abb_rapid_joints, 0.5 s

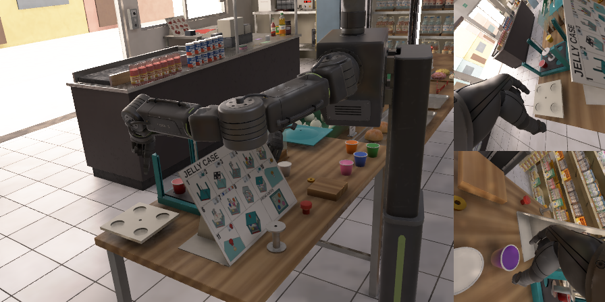R joints 3 54 -30 112 85 -62 -99, 356 -196 93, 31 15 -94, -42 91 0, 45, tips 13 0 104, 12 78 106, 5 37 62, -8 34 56, -18 33 50. L joints 77 68 -79 87 108 -58 -56, 555 336 295, 15 7 -99, -43 90 0, 43, tips 13 -1 105, 13 -77 106, 5 -37 62, -9 -34 56, -18 -32 50. Torso joints 848. Base. Camera -82 1285 763, 36 -86 -37, -93 -36 -8
T_ROB_R: MoveAbsJ [2.6,54.4,-29.7,111.6,85.3,-62.3,-98.6], vmax, fine, tool0;
T_ROB_R: g_MoveTo 44.8;
T_ROB_R: Set_thumb [12.9,0.0,104.2];
T_ROB_R: Set_index [12.3,78.3,105.7];
T_ROB_R: Set_middle [5.0,36.6,62.1];
T_ROB_R: Set_ring [-8.3,33.7,55.7];
T_ROB_R: Set_little [-18.0,32.8,50.4];
T_ROB_L: MoveAbsJ [77.0,67.8,-78.9,87.3,108.4,-57.6,-56.0], vmax, fine, tool0;
T_ROB_L: g_MoveTo 43.1;
T_ROB_L: Set_thumb [12.9,-1.1,104.9];
T_ROB_L: Set_index [12.7,-76.9,105.6];
T_ROB_L: Set_middle [5.2,-36.7,62.2];
T_ROB_L: Set_ring [-8.7,-33.9,55.7];
T_ROB_L: Set_little [-17.6,-32.5,49.7];
Set_torso [848.2];
Set_base [0.0,0.0,0.0];

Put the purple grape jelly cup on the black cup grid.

T_ROB_R: MoveAbsJ [2.2,52.4,-30.9,108.0,84.4,-61.2,-101.7], vmax, fine, tool0;
T_ROB_R: g_MoveTo 41.7;
T_ROB_R: Set_thumb [12.9,3.5,104.2];
T_ROB_R: Set_index [13.3,76.8,105.2];
T_ROB_R: Set_middle [4.5,36.6,62.3];
T_ROB_R: Set_ring [-8.3,33.7,56.3];
T_ROB_R: Set_little [-17.8,32.6,50.7];
T_ROB_L: g_MoveTo 43.2;
T_ROB_L: Set_thumb [12.9,-1.2,104.9];
T_ROB_L: Set_index [12.7,-77.0,105.6];
T_ROB_L: Set_middle [5.2,-36.1,62.6];
T_ROB_L: Set_ring [-8.7,-34.0,55.7];
T_ROB_L: Set_little [-17.3,-32.4,49.7];
